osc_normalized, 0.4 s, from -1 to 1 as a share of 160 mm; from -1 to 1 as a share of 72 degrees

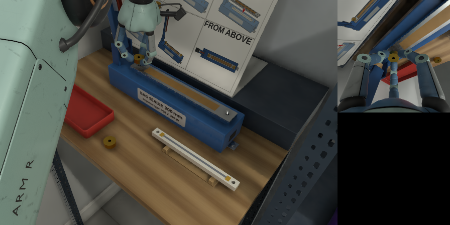R 622 86 108, 3 7 -100, -99 10 -2, 22, tips 0 -20 147, 17 9 147, -16 10 147. Base. Camera 48 -141 517, 70 17 -70, 28 -96 4

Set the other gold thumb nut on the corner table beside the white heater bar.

[-0.075, -0.054, 0.114, 0.000, 0.000, 0.000, 0.90, 0.000, 0.000, 0.000, 0.000, 0.000, 0.000, 0.000, 0.000, 0.000, 0.000, 0.000, 0.000]
